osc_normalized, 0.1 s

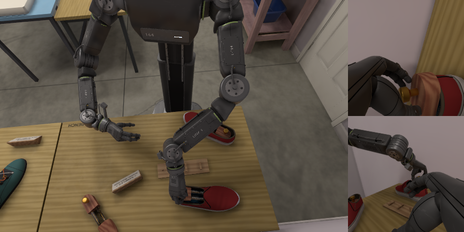R 444 -95 153, -35 79 -50, 77 55 33, 70, tips 12 -2 104, 20 81 105, 5 81 105, -8 34 55, -18 33 50. L 658 146 112, 10 43 -90, -99 13 -5, 39, tips 12 -13 104, 20 -64 105, 5 -64 105, -8 -33 56, -18 -33 50. Base. Camera 772 163 918, -48 -11 -87, -17 99 -4

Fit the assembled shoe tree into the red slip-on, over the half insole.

[0.000, 0.000, 0.000, 0.000, 0.000, 0.000, -0.75, 0.000, 0.000, 0.000, 0.000, 0.000, 0.000, 0.000, 0.000, 0.000, 0.000, 0.000, 0.000, 0.000, 0.000, 0.000, 0.000, 0.004, 0.006, -0.075, 0.004, -0.071, 0.18, 0.004, -0.025, -0.003, -0.003, 0.011, 0.000, 0.000, 0.016, -0.003, 0.000, 0.000, 0.000, 0.000, 0.000, 0.000, 0.000, 0.000, 0.000]
